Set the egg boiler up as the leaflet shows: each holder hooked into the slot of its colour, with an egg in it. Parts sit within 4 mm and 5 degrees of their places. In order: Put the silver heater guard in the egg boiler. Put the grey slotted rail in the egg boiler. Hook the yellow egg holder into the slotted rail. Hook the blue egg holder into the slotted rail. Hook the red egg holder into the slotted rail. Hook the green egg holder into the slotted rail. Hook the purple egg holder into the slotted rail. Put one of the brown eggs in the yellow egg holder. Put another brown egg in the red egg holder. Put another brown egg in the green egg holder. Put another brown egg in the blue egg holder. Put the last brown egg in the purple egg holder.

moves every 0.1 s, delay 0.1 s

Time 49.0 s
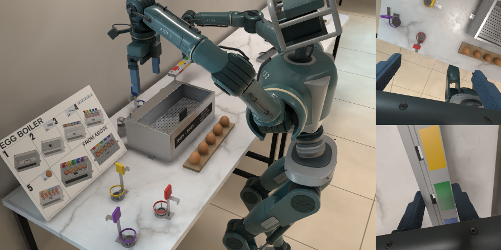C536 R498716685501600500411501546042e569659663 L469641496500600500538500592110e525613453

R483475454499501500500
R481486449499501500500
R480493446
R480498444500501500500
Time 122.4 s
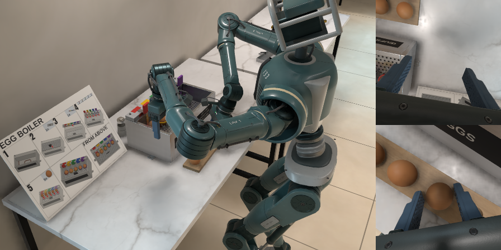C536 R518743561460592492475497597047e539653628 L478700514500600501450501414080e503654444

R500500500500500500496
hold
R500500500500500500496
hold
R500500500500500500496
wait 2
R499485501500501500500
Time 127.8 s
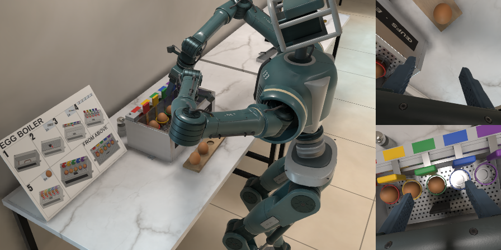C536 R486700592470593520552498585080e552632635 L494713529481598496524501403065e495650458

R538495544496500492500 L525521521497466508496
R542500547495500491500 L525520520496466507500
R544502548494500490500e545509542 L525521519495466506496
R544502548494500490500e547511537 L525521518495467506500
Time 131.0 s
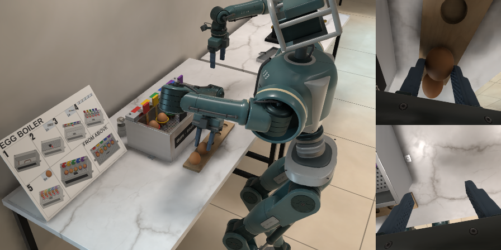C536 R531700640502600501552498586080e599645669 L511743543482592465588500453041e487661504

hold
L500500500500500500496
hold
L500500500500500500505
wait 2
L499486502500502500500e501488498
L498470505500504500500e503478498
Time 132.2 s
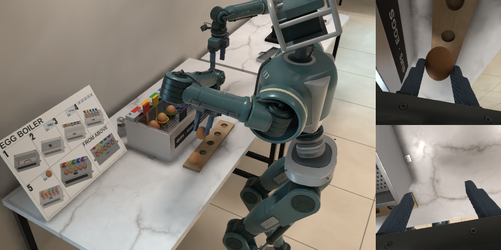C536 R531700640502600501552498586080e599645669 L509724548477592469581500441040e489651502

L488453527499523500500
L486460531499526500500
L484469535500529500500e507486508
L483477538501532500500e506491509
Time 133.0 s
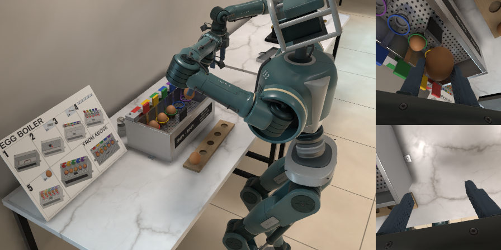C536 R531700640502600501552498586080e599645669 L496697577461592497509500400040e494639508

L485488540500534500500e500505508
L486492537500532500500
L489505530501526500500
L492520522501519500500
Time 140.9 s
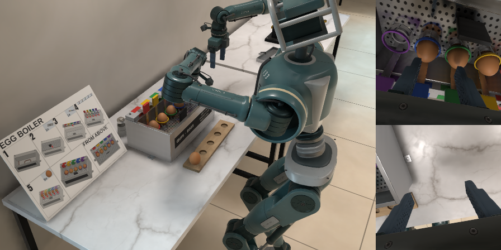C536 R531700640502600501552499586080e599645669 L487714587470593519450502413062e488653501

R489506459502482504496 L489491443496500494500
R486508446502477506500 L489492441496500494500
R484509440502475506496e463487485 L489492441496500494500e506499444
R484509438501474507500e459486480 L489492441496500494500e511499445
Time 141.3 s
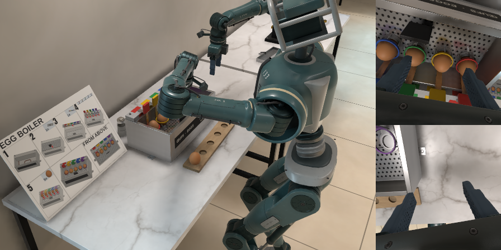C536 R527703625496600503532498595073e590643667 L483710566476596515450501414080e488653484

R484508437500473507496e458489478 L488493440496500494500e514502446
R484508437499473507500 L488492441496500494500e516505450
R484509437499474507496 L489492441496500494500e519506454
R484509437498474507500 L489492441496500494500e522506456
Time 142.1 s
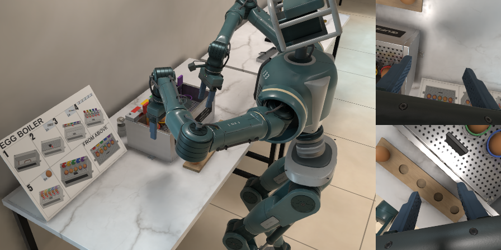C536 R511711568478597490452498588057e550640640 L473703512494600505449501414080e506658439

R486519439495475506500e469518464 L491493454497500495500
R486525443495476505500 L493495466497499497500
R487530448495478504497 L496497479498499498500
R489532456496482503497 L498499490
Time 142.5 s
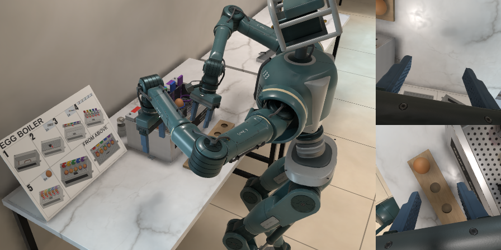C536 R505720543478594476424499565057e537650624 L470700495500600502450501413080e511661433

R492530466497486503500 L499499497
R494522480498492502500
R496514492499496501500
R498507498
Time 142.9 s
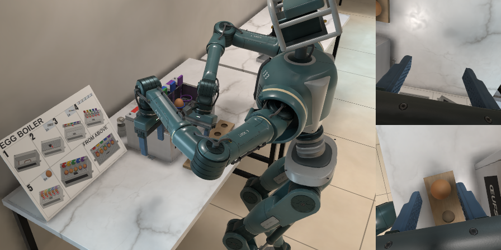C536 R503731531480593469414499551054e533658617 L470700493500600501450501413080e512661433

hold
hold
hold
hold
R500510500
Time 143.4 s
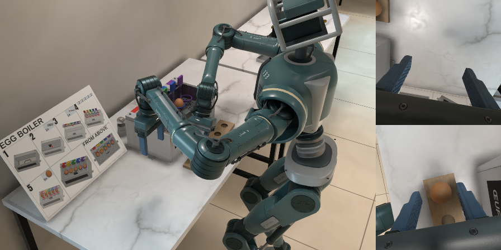C536 R502733530480593468413499550054e533659617 L470700493500600501450501413080e511661433

R500519500
R500523500
R500521500
R500516500
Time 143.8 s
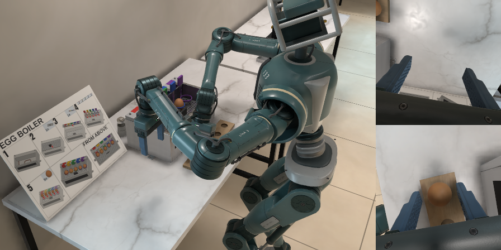C536 R502740530480593468413499550054e532663616 L470700493500600501450501413080e511661433

R500509500
R500504500
hold
hold
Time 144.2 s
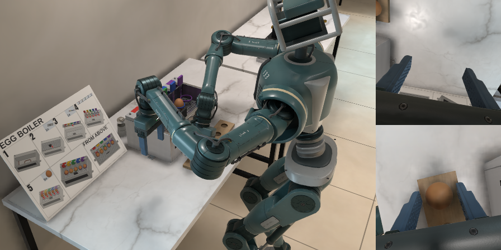C536 R502744530480593468413499550054e532666615 L470700493500600501450501413080e511661433

R500500500500500500496
hold
R500500500500500500496
hold
R500500500500500500496
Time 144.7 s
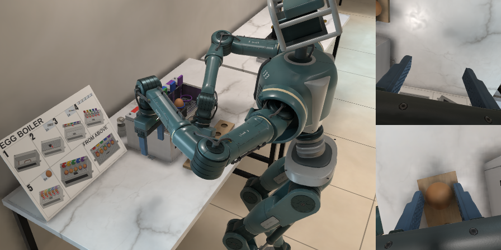C536 R502744530480593468413499550046e532666615 L470700493500600501450501413080e511661433

hold
R500500500500500500496
hold
R500500500500500500496
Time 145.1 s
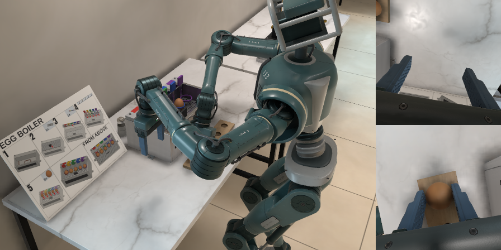C536 R502744530480593468413499550040e532666615 L470700493500600501450501413080e511661433

hold
R500500500500500500496
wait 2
R499486502500501500500
R499470506500503500500e504478507
R499457511500506500500
R499451516500509500500
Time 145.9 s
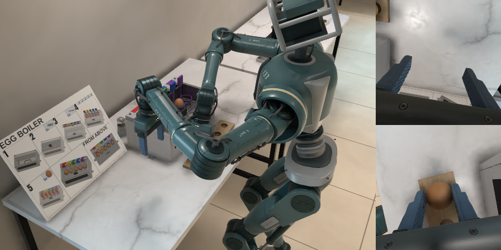C536 R502735532479593469415499552040e534658618 L469700493500600501450501413080e511661433

R497448523500513500500
R496449530500517500500
R495455539500521500500
R495462546500525500500e526470528
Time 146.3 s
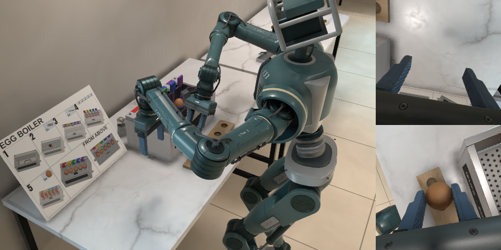C536 R501716541474592473426498567040e539648625 L470700493500600501450501413080e511661433

R495470552500529500500
R494477557500532500500
R494483561500534499500
R495485563500535499500
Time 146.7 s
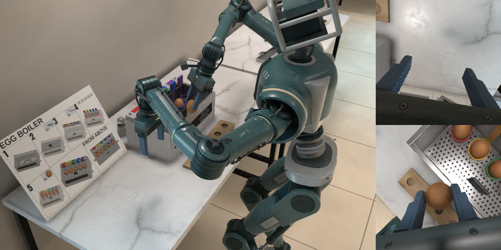C536 R499702562464592485459499591040e550637638 L470700493500600501450501413080e511661433

R496486563501535499500e527487520
R495486563501535500500e526488517
R495486562501534500500e524492515
R496490559500532500500e520496513
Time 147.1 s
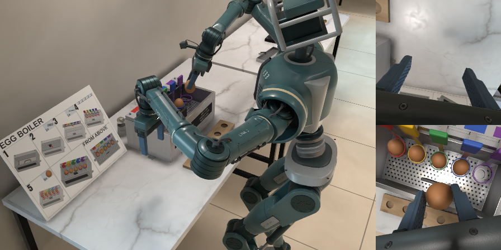C536 R498696589461592505510499600040e562632647 L470700493500600501450501413080e511661433

R498502549500527500500
R498516537501521500500
R498533522501512499500
R499546511500506500500
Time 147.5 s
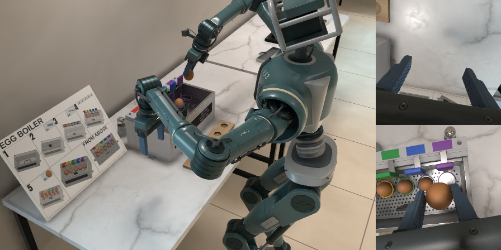C536 R497698612467592521550498586040e567635652 L470700493500600501450501413080e511661433

R498549505
R497545502500500500500e488516500
R496536501
R495527502
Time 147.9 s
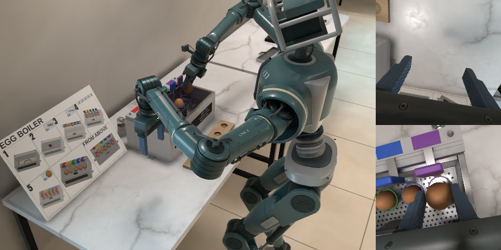C536 R496716614467592522553498585040e563641653 L470700493500600501450501413080e511661433

R496518502
R498512502
hold
hold
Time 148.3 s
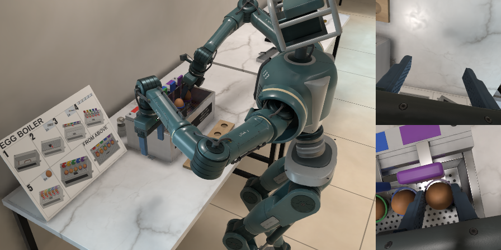C536 R494725615467592522553498585040e560645653 L470700493500600501450501413080e511661433

hold
hold
R499503500
R499506499
R500507499
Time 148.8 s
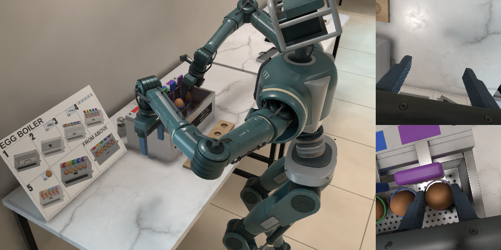C536 R494725615467592522553498585040e560646653 L470700493500600501450501413080e511661433

R500504500
R500502500
hold
hold
R500501500500500500510
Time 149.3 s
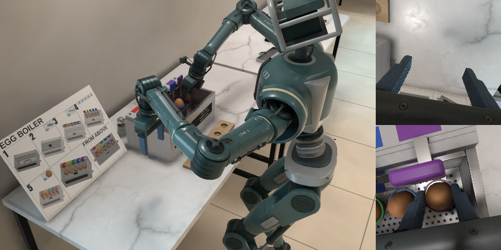C536 R494727615467592523553498585040e559646653 L470700493500600501450501413080e511661433

R500501500500500500507
hold
hold
hold
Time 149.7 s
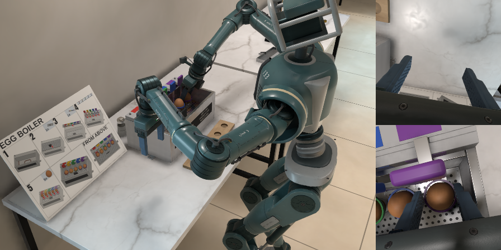C536 R494727615467592523553498585047e559646652 L470700493500600501450501413080e511661433

hold
R503489498
R506475496
R507461496
R507455498500500500533e516477501
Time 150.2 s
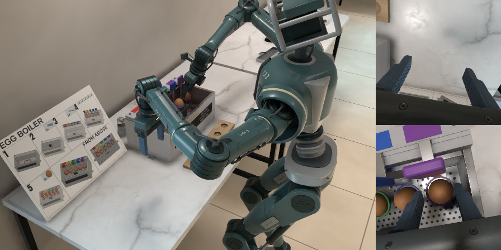C536 R496718614467592522553498585047e562642653 L470700493500600501450501413080e511661433

R509454503499500498500e520478503
R514458509498500496500e524484508
R523470519495500493500e531494516
R534484529494500490500
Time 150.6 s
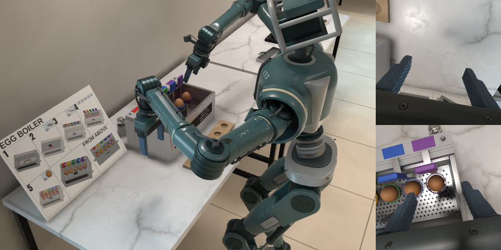C536 R503700617473594519553499585079e573635657 L469700493500600501450501413080e511661433

R542495536493500487500
R546501539492500485500
R545503538492500486500
R541504533493500487500
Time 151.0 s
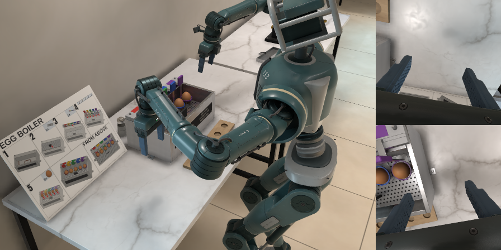C536 R522700632491599506552499585080e591642667 L470700493500600501450501413080e511661433

R530503524495500490500
R518502516497500494500
R508501508499501497500
hold
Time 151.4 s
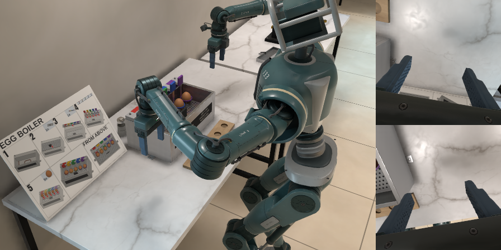C536 R531700640501600500552499585080e599647670 L470700493500600501450501413080e511661433

hold
R500500500
hold
hold
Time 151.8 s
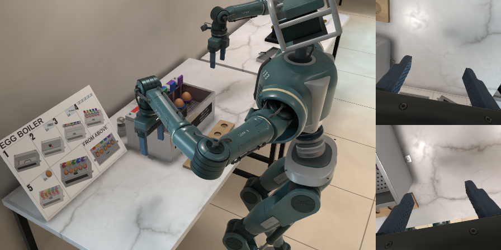C536 R531700640501600501552499585080e599647670 L470700493500600501450501413080e511661433

hold
hold
hold
hold
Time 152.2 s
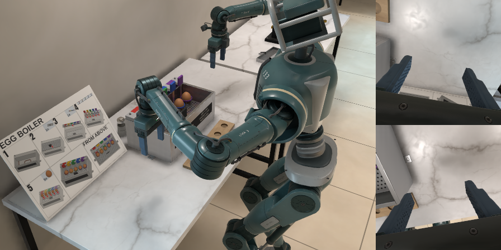C536 R531700640501600501552499585080e599647670 L470700493500600501450501413080e511661433

hold
hold
hold
hold
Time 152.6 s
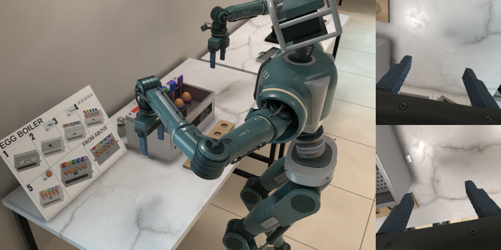C536 R531700640501600501552499585080e599647670 L470700493500600501450501413080e511661433

done
